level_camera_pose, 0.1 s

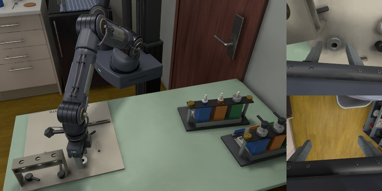R -462 470 1424, 0 100 0, 47 0 -88, 110. L -218 740 563, 0 100 0, 1 0 100, 56. Base. Camera 775, 0 62 78, 100 -1 0
R384618606500600500547500412110 L446685391500600500501500600056 B500500500

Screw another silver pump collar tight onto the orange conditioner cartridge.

L446688391500600500501500600056
